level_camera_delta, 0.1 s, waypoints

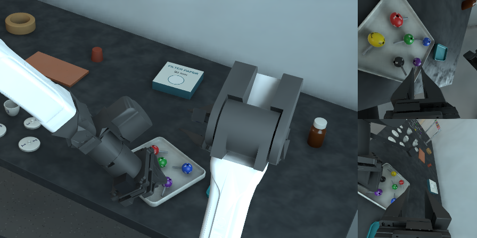R 75 708 904, -58 42 70, 35 -65 67, 38. L 26 818 850, 63 78 5, 78 -63 -5, 18. Camera 852, 5 61 79, 100 -8 0

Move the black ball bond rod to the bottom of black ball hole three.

R490508480500490500499 L462486500478475502500
